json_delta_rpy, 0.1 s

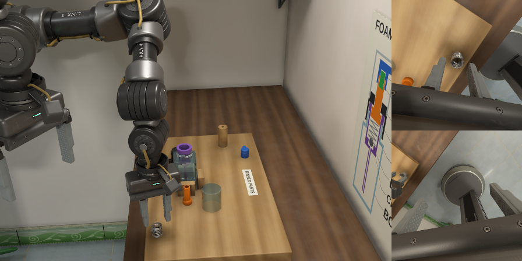R 360 -180 343, 0 0 -100, -42 -91 0, 110. L 484 50 78, 0 0 -100, -90 -43 0, 38. Base. Camera 682 -754 738, -11 87 -47, 99 11 -3

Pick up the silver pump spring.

{"left": {"position": {"x": -0.4, "y": 0.0, "z": -2.7}}}
